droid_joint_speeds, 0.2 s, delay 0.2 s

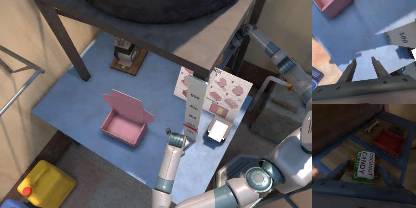R joints 62 29 -35 43 -101 69 -56, 875 -327 34, 44 52 -74, 77 -64 0, 109. L joints 79 77 -73 132 92 -97 54, 419 399 138, 0 0 -100, 0 -100 0, 60. Torso joints 620. Base. Camera 126 636 1548, 39 -21 -89, -59 -80 -7

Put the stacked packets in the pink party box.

[-0.46, 0.38, 0.01, 1.27, -0.41, -0.14, 1.28, 0.18, 0.00, 0.00, 0.00, 0.00, 0.00, 0.00, -0.01, 0.53, 0.000, 0.000, 0.000, 0.00]
